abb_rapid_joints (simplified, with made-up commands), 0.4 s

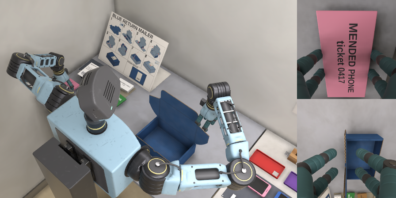R joints 79 50 -67 106 90 -101 -124, 463 -183 272, 0 10 -99, -100 2 0, 30, tips 19 -23 131, 19 23 131, -19 23 131, -19 -23 131. L joints 41 94 -82 79 103 -51 -109, 301 619 29, 0 0 -100, -2 100 0, 72, tips 19 44 131, 19 -44 131, -19 -44 131, -19 44 131. Torso joints 802. Base. Camera -309 -546 1410, 48 43 -77, 66 -75 0
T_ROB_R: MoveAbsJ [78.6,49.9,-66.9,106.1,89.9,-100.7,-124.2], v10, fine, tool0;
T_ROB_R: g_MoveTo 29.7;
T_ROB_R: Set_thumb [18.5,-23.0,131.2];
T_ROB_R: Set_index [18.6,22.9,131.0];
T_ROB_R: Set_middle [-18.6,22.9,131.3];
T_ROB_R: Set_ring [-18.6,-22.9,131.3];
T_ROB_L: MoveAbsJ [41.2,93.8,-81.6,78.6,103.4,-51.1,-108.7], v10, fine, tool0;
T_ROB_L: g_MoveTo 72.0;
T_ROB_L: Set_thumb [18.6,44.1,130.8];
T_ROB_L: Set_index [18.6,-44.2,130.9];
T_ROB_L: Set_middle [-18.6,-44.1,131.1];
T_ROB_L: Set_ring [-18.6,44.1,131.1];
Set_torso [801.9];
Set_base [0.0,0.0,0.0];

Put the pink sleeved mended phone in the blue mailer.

T_ROB_R: MoveAbsJ [78.5,50.0,-66.9,106.1,89.9,-100.6,-124.2], v10, fine, tool0;
T_ROB_R: g_MoveTo 29.2;
T_ROB_R: Set_thumb [18.5,-22.3,130.4];
T_ROB_R: Set_index [18.6,22.8,131.1];
T_ROB_R: Set_middle [-18.6,22.7,130.6];
T_ROB_R: Set_ring [-18.6,-22.7,130.6];
T_ROB_L: MoveAbsJ [44.4,103.2,-75.2,88.3,102.0,-60.5,-106.9], v200, fine, tool0;
T_ROB_L: g_MoveTo 57.1;
T_ROB_L: Set_thumb [18.6,35.2,130.8];
T_ROB_L: Set_index [18.6,-28.9,130.1];
T_ROB_L: Set_middle [-18.6,-29.3,130.8];
T_ROB_L: Set_ring [-18.6,29.1,130.8];
Set_base [0.2,0.0,0.0];
